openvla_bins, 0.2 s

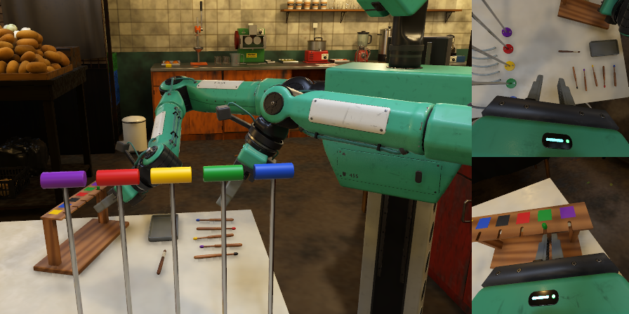R -341 124 1110, -80 53 30, 15 -30 94, 6. L -20 77 848, -52 80 30, 15 -27 95, 32. Camera 1325, 0 -96 -29

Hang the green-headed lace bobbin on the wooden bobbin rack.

128 128 128 128 128 128 52 128 128 128 128 128 128 73
